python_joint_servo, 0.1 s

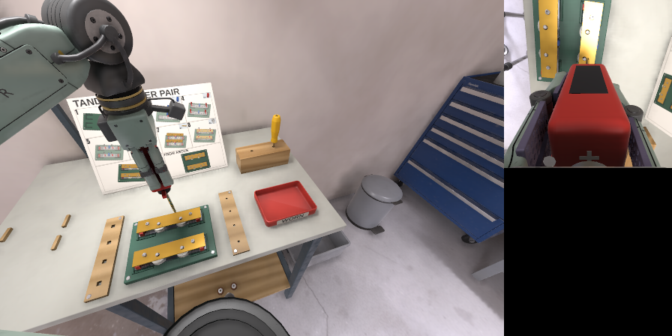R joints -77 112 57 114 -125 -107 -145, 573 74 209, 2 -1 -100, 99 10 2, 42. Torso joints 602. Base. Head -18 43. Camera 235 -26 487, 70 -23 -68, -31 -95 0
arm.servo_j([-1.348, 1.961, 0.994, 1.986, -2.182, -1.867, -2.528])
arm.gripper.move(0.042)
torso.move(0.602)
base.move(0.000, 0.000, 0.000)
head.move(-0.313, 0.742)

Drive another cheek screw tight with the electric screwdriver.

arm.servo_j([-1.414, 1.934, 0.992, 1.938, -2.152, -1.918, -2.354])
arm.gripper.move(0.030)
